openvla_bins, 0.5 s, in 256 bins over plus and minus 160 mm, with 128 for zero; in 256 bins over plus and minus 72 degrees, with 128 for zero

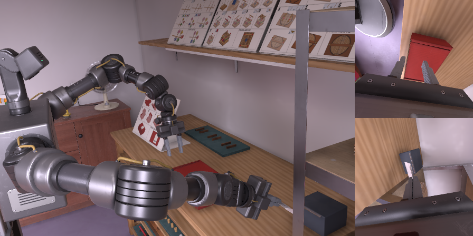R 289 246 982, 80 27 54, 36 -93 -8, 0. L -10 141 1395, 18 98 12, 90 -21 38, 44. Base. Camera 720, -9 -95 -30

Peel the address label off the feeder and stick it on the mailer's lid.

128 128 128 128 128 128 0 128 128 128 128 128 128 102 129 128 128
